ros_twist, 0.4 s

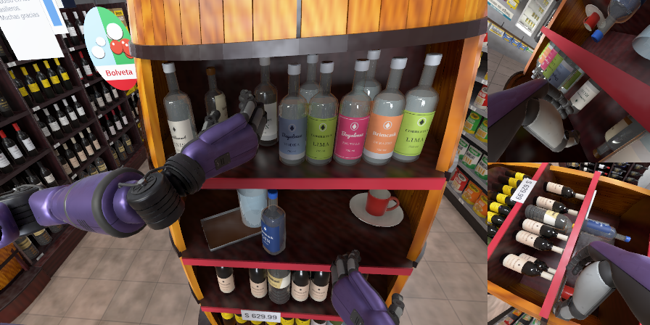R 552 -541 26, 71 -59 -37, 64 77 0, 106, tips 26 16 218, 37 148 220, 7 147 219, -22 149 213, -48 152 191. L 745 -127 509, 96 16 23, -16 99 1, 54, tips 26 -42 217, 36 -122 220, 7 -122 219, -22 -123 213, -48 -126 192. Camera 84 -260 779, 83 13 -54, 11 -99 -8

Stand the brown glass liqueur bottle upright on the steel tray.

right_twist: {linear: {x: 0.000, y: 0.000, z: 0.000}, angular: {x: 0.00, y: 0.00, z: 0.00}}
right_gripper: {position: 0.106}
right_thumb: {thumb_x: 0.000, thumb_y: 0.000, thumb_z: 0.000}
right_index: {index_x: 0.000, index_y: 0.000, index_z: 0.000}
right_middle: {middle_x: 0.000, middle_y: 0.000, middle_z: 0.000}
right_ring: {ring_x: 0.000, ring_y: 0.000, ring_z: 0.000}
right_little: {little_x: 0.000, little_y: 0.000, little_z: 0.000}
left_twist: {linear: {x: 0.181, y: 0.072, z: 0.123}, angular: {x: -0.03, y: 0.11, z: 0.54}}
left_gripper: {position: 0.054}
left_thumb: {thumb_x: 0.000, thumb_y: 0.000, thumb_z: 0.000}
left_index: {index_x: 0.000, index_y: 0.000, index_z: 0.000}
left_middle: {middle_x: 0.000, middle_y: 0.000, middle_z: 0.000}
left_ring: {ring_x: 0.000, ring_y: 0.000, ring_z: 0.000}
left_little: {little_x: 0.000, little_y: 0.000, little_z: 0.000}
